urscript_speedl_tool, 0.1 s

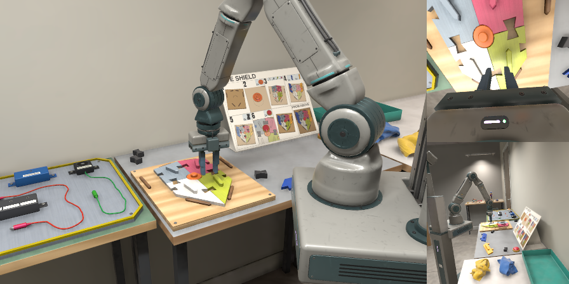R -20 491 1020, -1 100 1, 95 1 32, 28. Base. Camera 569, -1 37 93, 100 1 0

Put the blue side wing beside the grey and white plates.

speedl(in_tool([0.054, 0.264, 0.003, 0.00, 0.01, 1.23]), a=5)
rq_move(190)
set_base([0.000, 0.000, 0.00])
